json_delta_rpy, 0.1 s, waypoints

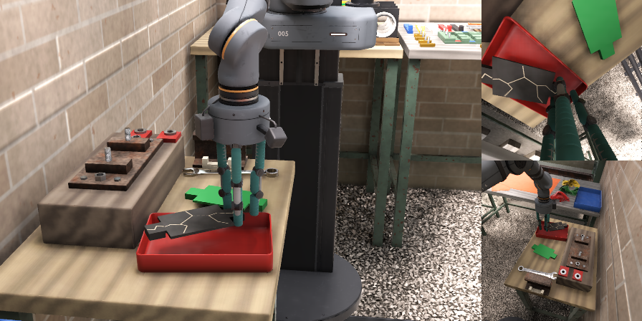R 678 -56 62, -1 0 -100, -100 -2 1, 37. Base. Camera 1583 81 521, -92 -14 -37, -14 99 -1

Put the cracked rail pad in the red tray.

{"arm": {"position": {"x": -2.5, "y": 1.4, "z": -7.0}, "rotation": {"roll": -0.1, "pitch": -0.2, "yaw": -0.3}, "grip": 0.15}, "base": {"forward": 0.0, "left": -0.3, "turn_left": 0.0}}
